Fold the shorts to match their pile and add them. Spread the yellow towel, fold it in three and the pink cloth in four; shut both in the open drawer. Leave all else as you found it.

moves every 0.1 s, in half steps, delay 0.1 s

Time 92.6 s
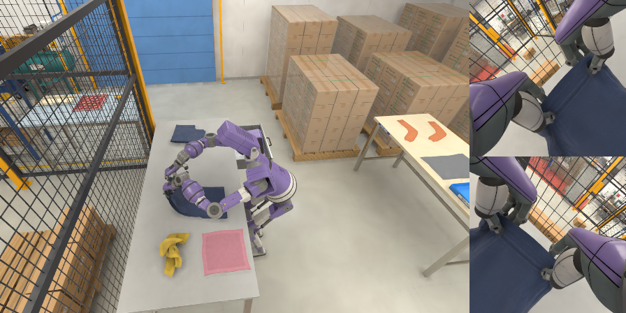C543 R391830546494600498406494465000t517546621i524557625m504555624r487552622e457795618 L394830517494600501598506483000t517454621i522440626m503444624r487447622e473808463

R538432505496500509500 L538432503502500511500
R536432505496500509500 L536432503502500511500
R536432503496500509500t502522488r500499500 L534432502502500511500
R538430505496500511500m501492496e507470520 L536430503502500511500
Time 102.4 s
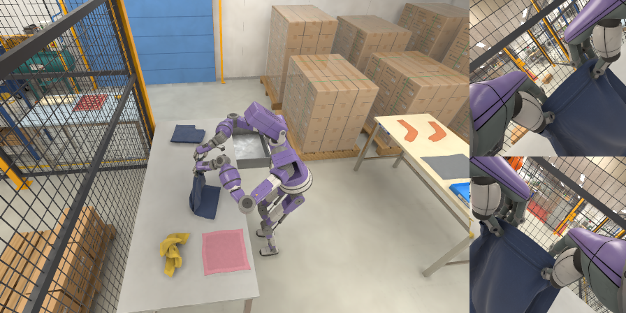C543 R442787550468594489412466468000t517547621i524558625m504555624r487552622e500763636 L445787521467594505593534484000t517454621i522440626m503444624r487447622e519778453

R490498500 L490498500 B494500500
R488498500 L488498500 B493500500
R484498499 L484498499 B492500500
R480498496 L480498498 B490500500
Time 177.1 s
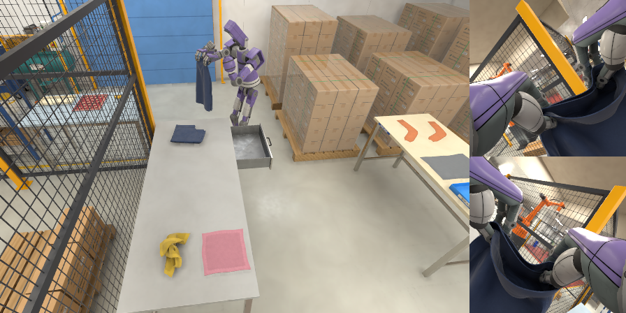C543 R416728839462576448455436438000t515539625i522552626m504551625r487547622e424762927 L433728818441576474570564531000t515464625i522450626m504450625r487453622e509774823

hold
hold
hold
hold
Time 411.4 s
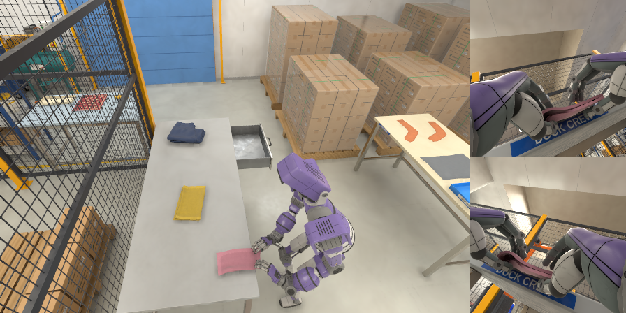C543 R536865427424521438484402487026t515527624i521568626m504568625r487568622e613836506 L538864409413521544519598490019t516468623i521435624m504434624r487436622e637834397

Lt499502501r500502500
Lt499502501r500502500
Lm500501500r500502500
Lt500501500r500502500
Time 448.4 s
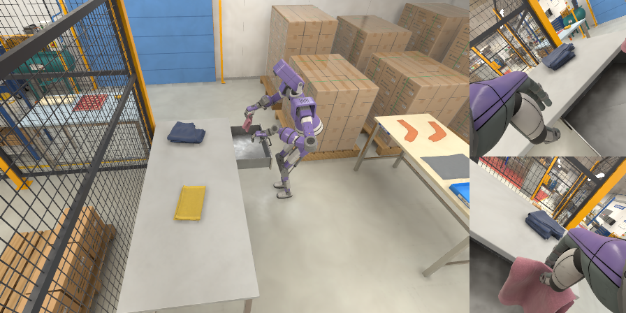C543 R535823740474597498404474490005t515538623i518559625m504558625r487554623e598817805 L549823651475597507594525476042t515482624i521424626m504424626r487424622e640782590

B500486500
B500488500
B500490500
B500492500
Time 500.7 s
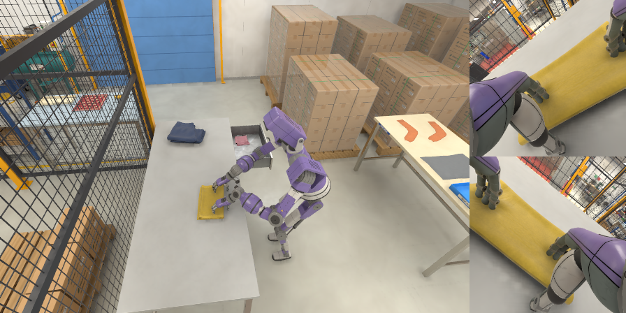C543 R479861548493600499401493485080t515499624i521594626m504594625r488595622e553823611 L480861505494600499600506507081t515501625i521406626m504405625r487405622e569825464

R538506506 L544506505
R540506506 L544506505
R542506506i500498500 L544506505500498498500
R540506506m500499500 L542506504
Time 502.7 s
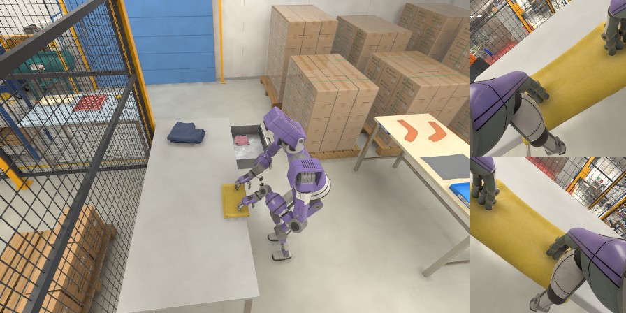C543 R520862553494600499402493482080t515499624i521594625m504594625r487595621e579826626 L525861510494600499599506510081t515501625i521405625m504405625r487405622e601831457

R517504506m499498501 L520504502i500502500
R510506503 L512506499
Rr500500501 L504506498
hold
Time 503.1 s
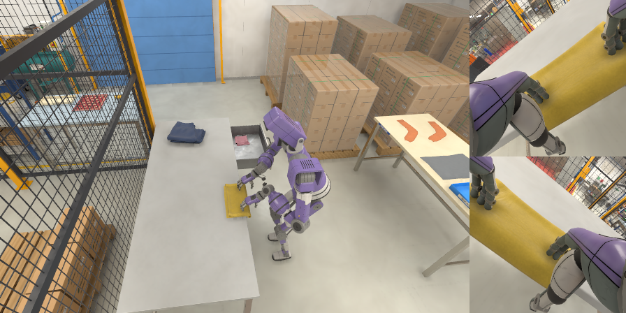C543 R524862554494600499402494482081t515499624i521594625m504595625r487596621e582826628 L529861510494600499599506510080t515501625i521406625m504406625r487405622e604831456

hold
Ri500497501 Li499502501
hold
hold
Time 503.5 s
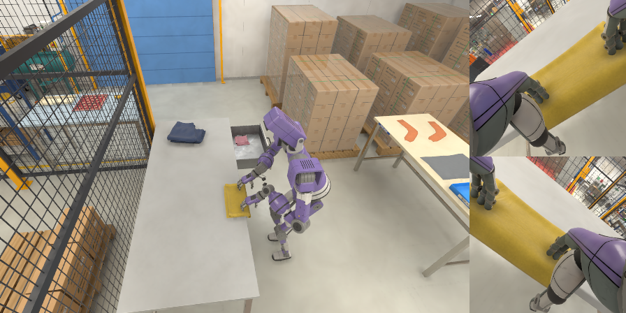C543 R524862554494600499402494482081t515499624i521595626m504595625r487596622e582826628 L529861510494600499599506510080t515501625i521406625m504406625r487405622e604831456

Rr501499500
R500504502m499497500
R502502502r501499499 L502502498500500500500
R502498502500502502500 L504498498500500502500
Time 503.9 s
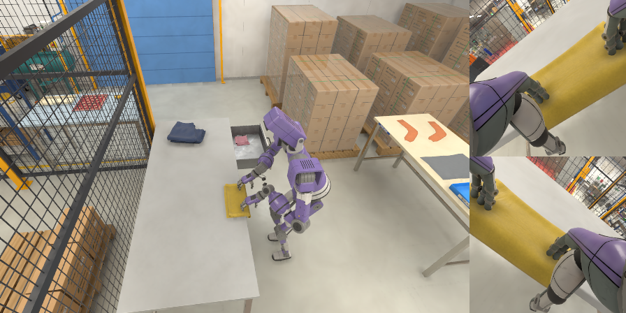C543 R524861554494600499402494482080t515499624i521594626m504594625r488595622e582826628 L529861510494600499599506510080t515501625i521406626m504406626r487405622e604831456

R504494500499504506500 L504496498500502504500i499501500m500502500
R504492500499504508500i499498500r499501500 L504492500499502508500
R504492500499502510500 L506492501499502512500
R504492500499500514500i500501499m500501500 L506494501501504514500m500499500
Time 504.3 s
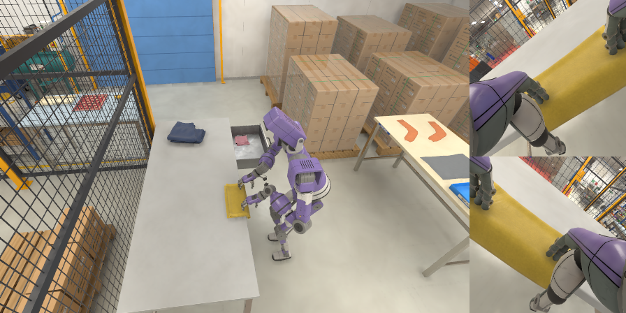C543 R525860554489599498402489484078t515499624i521592626m503592625r488595621e584826628 L530860510489599499599511509079t515501625i520407626m504408626r487405622e606830455

R506494501499500514500i501503499m501502500 L504496500501504514500i501499500m500498500
R506498501497500514500 L504498500499504512500
R504502500497500514500 L504500500499504512500
R506504501499500514500m500501500 L506502501499504514500
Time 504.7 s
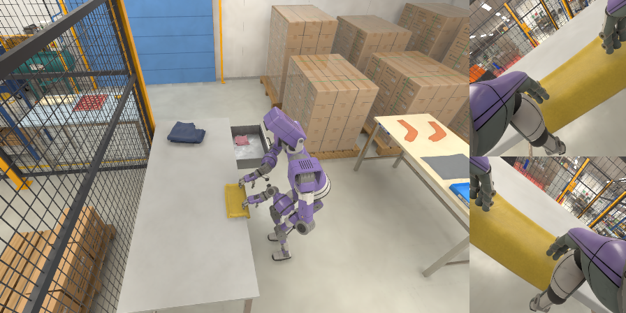C543 R526859554479598497404478484080t515499624i521594625m504594625r487595621e588826629 L530859510479598499598521506080t515501625i521406626m504406626r487405622e610829453

R506504501499498514500 L506504501501504514500
R506504501497496514500 L506506503501504514500
R504506500497496514500 L506506503501504514500
R504506500497496514500 L506506503501504514500
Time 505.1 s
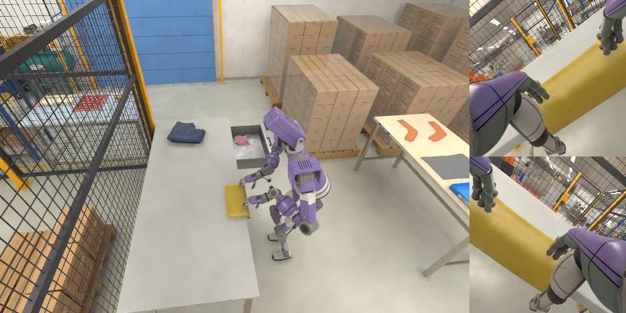C543 R527860554469595494407468483080t515499624i521594625m504595625r487595621e592825631 L531860511468595499595532503080t515501625i521406626m504406626r487405622e615827451

R506506499497496512500 L504506500499504514500
R506506499497496512500t500501500r500499500e509492509 L504508500499504514500
R504506500497496514500 L504506500501504514500
R504508500497496514500 L504508500501504514500e511492493
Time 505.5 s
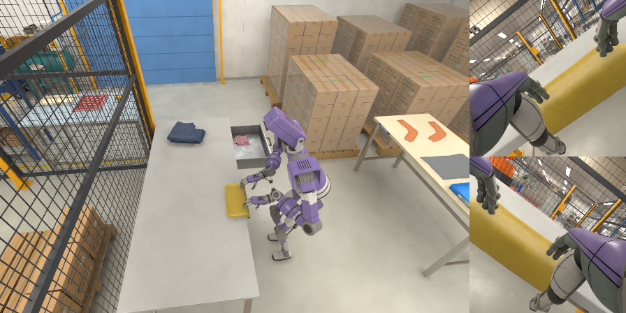C543 R527860553460591491411459481080t515499624i521594625m504595625r487595621e595823633 L532861511459591500591541500080t515501625i521406626m504406626r487405622e619825450

R504508498497496514500 L504506502501504514500
R504506498497496514500 L504506502501504514500i500498500r500501500
R504506500497496514500 L504506500501502514500t500496501i500501500m500501500
R502506502497496514500i500499500m500499500 L502506500501502514500t500499500i500500499m500500499
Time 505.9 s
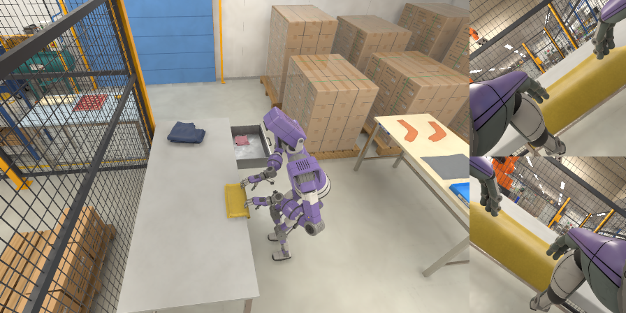C543 R528862553451586488416449480080t515500624i521594625m504595625r487594621e598822635 L532862511449586502586551498080t515501625i521405626m504406626r487405622e622824449

R502506502497496514500 L502506500501504514500t500496500i500501500m500501500
R502506500497496514500 L502506498501504514500t500501499
R500506500497496514500 L502506498501504514500
R500506500497496514500 L500508500501504512500
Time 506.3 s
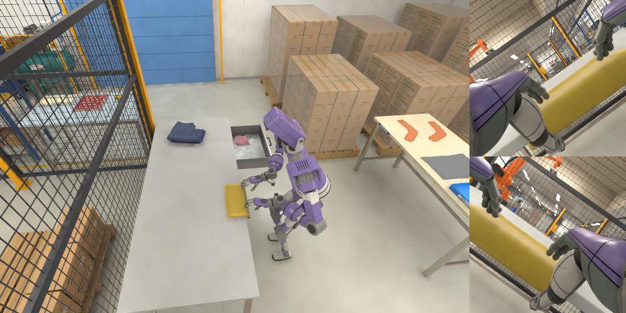C543 R528863553442580484423440478079t515500624i521594625m504594625r487594621e600821636 L532863511440580504580560496077t515498625i521406626m504407625r487406622e625823449

R500506500497496514500 L498506500501504512500
R498506500497496512500t500501500i500499500m500499500r500499500 L498506500501504514500i500501499r500501500
R498506502495498512500 L498506498501502514500
R498506502495496514500t500502500i500498500r500499500 L498506500503504514500t500499500i500501500m500501500r500501500
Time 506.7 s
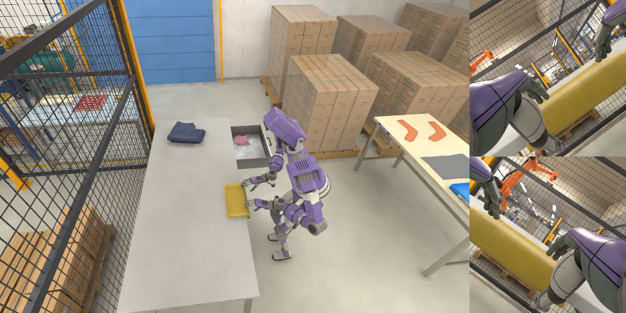C543 R527864553435574480430432478078t515500624i521593625m504593625r487594621e601821636 L532864511433574506573568494078t515500624i521407625m504407626r487406622e625823449

R496506500497496514500i500499500m500499500 L496506500503504514500
R494506499497498514500i500498501r500498500 L496506498501504514500t500498500i500501500m500500499r500502500
R494506499495498514500i500499500m500499500 L494504497501502514500m500501500
R492504501495498514500t499502500i500498500m500498500r500497500 L492504497501502514500t500498500i500502500m500502500r500502500
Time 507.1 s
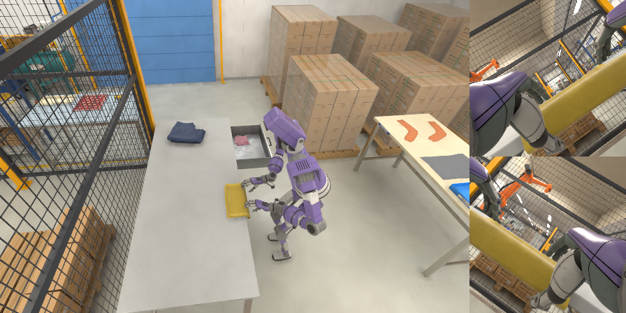C543 R526865553429566476438425479075t516502624i521591625m504592625r487593621e601822635 L531865511425566509565575493076t515498624i521408625m504408625r487408622e624823449

R486504501495498514500t500506501i500497500m500499500 L486506499503500514500t500494500i500502500
R482504498495500512500t500503500m500498500r500497500 L482504498503500512500t500489501i500505501m500503500r500503500
R478504498497500512500t500504500i500497500m500499500 L478504498501500512500t500497500i500501500m500501500
R478502500497500510500t500508500i500495500m500497500r500495500 L478502496501500510500t500492500i500506500m500504500r500507500
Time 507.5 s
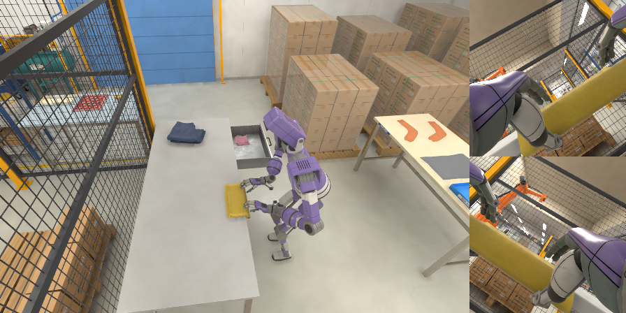C543 R523865553423558473445418481069t515506625i521588625m504591625r487589621e599823633 L527865511419557510557582494065t515491625i521412626m504410625r487410622e621825450

R486498501497500506500t500503500i500495500m500495500r500494501 L486498495501500506500t500500499i500501500m500503500r500502500
R494496501t500504500i500495500m500490500r500494500 L494496495t500496500i500506500m500508500r500506500
R498496502t500503500i500495500m500489500r500495500 L498496498t500496500m500505500r500505500
Ri500495500m500495500r500495500 Lm500505500
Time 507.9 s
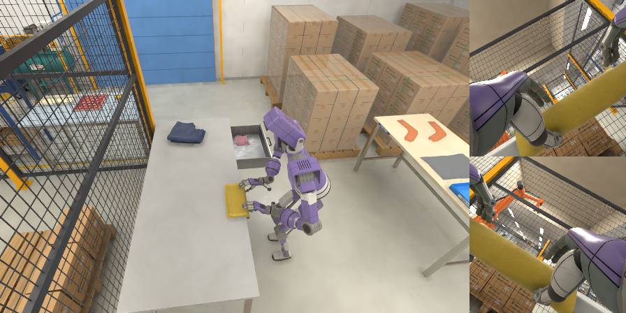C543 R520865553421554472449416482057t515511625i521582625m504583626r487583621e596824632 L525865510416554510554584494057t515488624i521416626m504416625r487416622e619826450

Rt500503500i500496500m500496500r500496500 Li500505500m500505500r500505500
Rt500503500 Lt500497500i500503500m500502500r500505500
Rt500504500i500497500r500494500 Lt501485498i500509499m500504499r500505500
Rt499500500i500499500r500497500 Lt500501500i500501500m500501500r500501500
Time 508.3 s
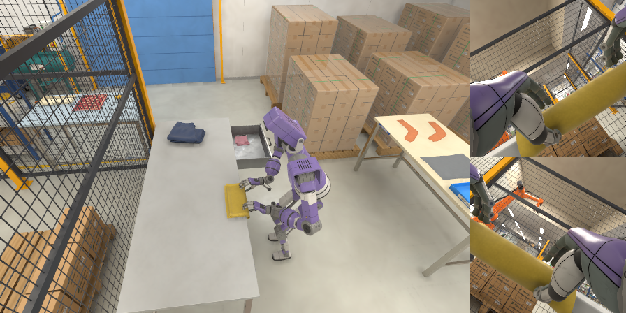C543 R520865553421554472449416482048t515514625i521578625m504577626r488578621e596824632 L525865510417554510554584494047t515483624i521421626m504421625r487422622e619826450

Rt499501500r500501500 Lt500503500m500502500r500501500
Rr500503500 Li500498500r500499500
Rt500501500
hold
Ri500501500m500501500r500501500 Lt500501500i500499500m500499500r500499500
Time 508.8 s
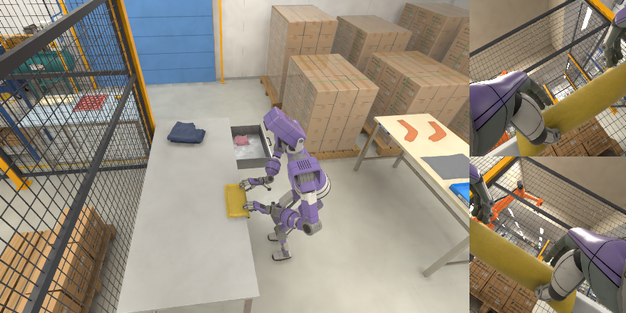C543 R520865553421554473449416482046t515516625i521577625m504577626r487578621e596824632 L525865510417554510554584494046t515484624i521423625m504423625r487423622e619825450

hold
R502500500500500502500t500499500 L502500500500500502500r500498500
R504500500500500504500i500501500m500501500r500501500 L504502500500500504500t500501500i500499500m500499500
R506502501500500504500 L506502501500500504500i500499500
R508502501497500506500t500498500i500503500m500503500r500502500 L508502501501500506500t500503500i500497500m500497500r500498500
R510502501497498506500t500499500i500501500m500501500r500501500 L510502501501502506500t500501500i500499500m500499500r500499500
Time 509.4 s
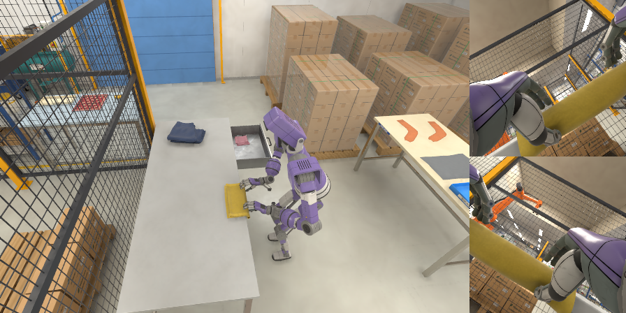C543 R521865553419552472451415483048t515515625i521578625m504578626r487579621e596824632 L525865510415552510552585494048t515485624i521422625m504422625r487421622e619826450

R510502501497498506500t500497500i500503500m500503500r500503500 L508502501501502506500t500503500i500497500m500497500r500497500
R508504501497500506500t500499500i500501500m500501500r500501500 L508504501499500506500t500501500i500499500m500499500r500499500
R506504501497500506500t500497500i500503500m500503500r500503500 L508502501499500508500t500503500i500497500m500497500r500497500
R506502501499498506500t500499500i500501500m500501500r500501500 L506502501501502506500t500501500i500499500m500499500r500499500
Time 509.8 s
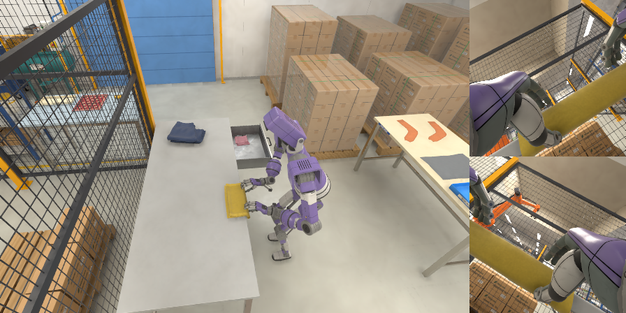C543 R523865553417548471455412484053t515513625i521581625m504581626r487581621e597825631 L527865510413548511548588494053t515487624i521419625m504419625r487419622e618826451

R506504501499498506500t500496500i500503500m500503500r500503500 L504504500501502506500t500503500i500497500m500497500r500497500
R504504500497500508500t500499500i500501500m500501500r500501500 L504504500501500506500t500501500i500499500m500499500r500499500
R502502500497500508500t500497500i500503500m500503500r500503500 L504504500501500506500t500503500i500497500m500497500r500497500
R502502500497500506500t500499500i500501500m500501500r500501500 L502502500501500506500t500501500i500499500m500499500r500499500
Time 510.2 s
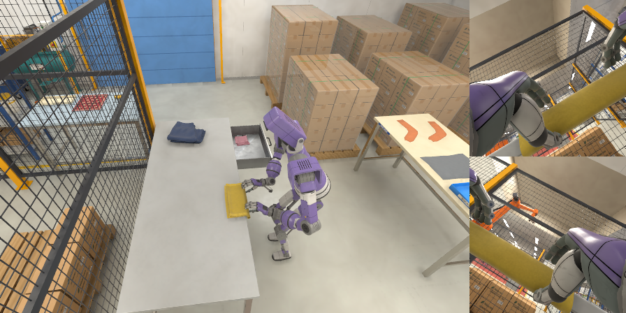C543 R524865553415543469459410485058t515510625i521583625m504583626r487584621e596826630 L528866510411544512543590494058t515489624i521417625m504416625r487416622e618826451

R502504500497498506500t500497500i500503500m500503500r500503500 L500504500499500506500t500503500i500497500m500497500r500497500
R500504500497498506500i500501500m500501500 L500504500499502508500t500501500i500499500m500499500r500499500
R500504500497500506500t500497500i500503500m500503500r500503500 L500504500501502506500t500503500i500497500m500497500r500497500
R500506500497500506500 L500504500501500506500t500501500i500499500m500499500r500499500
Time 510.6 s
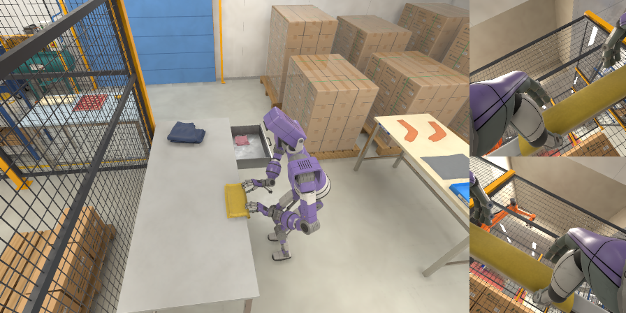C543 R524866553414539468464408486063t514508625i521586625m504586626r487586621e595826629 L529866510409539513538592494063t515492624i521414625m504414625r487414622e616827452

R500506500497498506500t501497500i500503500m500503500r500502500 L500506500501500506500t500503500i500497500m500497500r500497500
R498504502497500506500 L498506500501502506500t500501500i499500500m500499500r500499500
R498506502499500506500i500502500m500502500r500502500 L498506500501502506500t500503500i500498500m500498500r500498500
R498506500499498506500t500498500i500502500r500502500 L498504498499500506500t500501500i500499500m499500500r500500499
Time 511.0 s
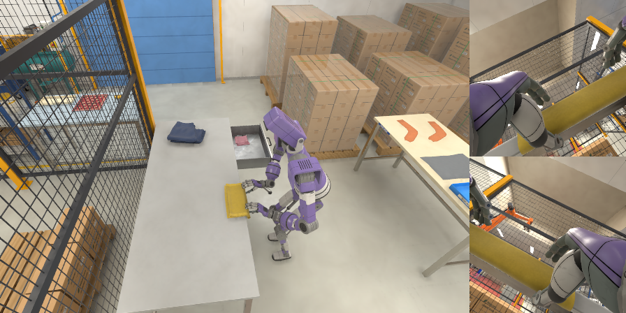C543 R524867554412534467468406488068t515505625i521588625m504589626r487589621e594828627 L528867510407534514534594495067t515494624i521412625m504412625r487411622e615828454

R498506500497498506500 L498504500499500506500t500502500i500498500m500498500r500498500
R498504500497500506500 L498506500501500506500t500502500
R496502500497500506500 L496504500501500506500
R492502499497500506500 L492502499501500506500
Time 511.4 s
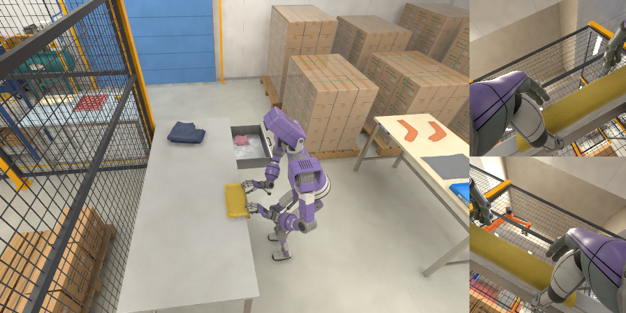C543 R523868554411529466473404489071t515504625i521590625m504590625r487590621e593829625 L528868510406530514529595495070t515496624i521411625m504410625r487410622e613830456

R486502499497500506500 L486502497501500506500
R484502498 L484500496
R482500498500500502500 L482500498500500502500
R482500498500500502500i500499500m500499500r500498500 L482500498500500502500t500498500i500501500m500501500
